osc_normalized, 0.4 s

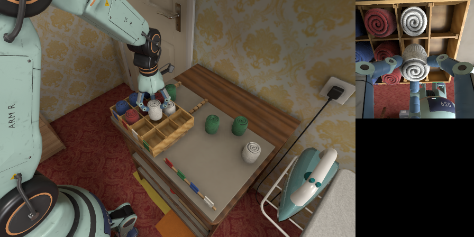R 376 196 154, 0 0 -100, -37 -93 0, 47, tips 0 -31 146, 27 16 146, -28 15 146. Base. Camera 169 -284 684, 35 54 -77, 83 -56 -1

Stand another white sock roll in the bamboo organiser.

[0.001, 0.001, -0.269, 0.000, 0.000, 0.000, 0.56, 0.000, 0.000, 0.000, 0.000, 0.000, 0.000, 0.000, 0.000, 0.000, 0.000, 0.000, 0.000]
